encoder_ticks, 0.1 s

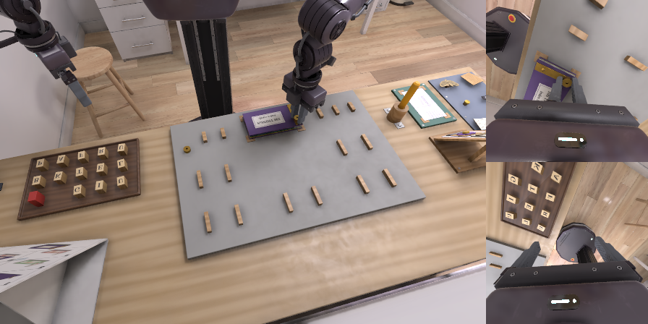R joints 150 66 -142 133 -79 19 -161, 350 -284 185, 0 0 -100, -76 -65 1, 110. L joints 109 70 -125 127 -72 -6 -91, 352 284 56, 1 0 -100, 82 57 0, 18. Torso joints 700. Base. Camera 871 122 629, -54 0 -84, 3 100 -2
3751,2795,437,3565,1145,2262,214,110,3284,2848,628,3496,1226,1984,1011,18,700,0,0,2048

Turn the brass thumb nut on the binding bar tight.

3749,2796,435,3566,1147,2260,214,110,3280,2846,630,3493,1228,1985,676,14,701,0,0,2048
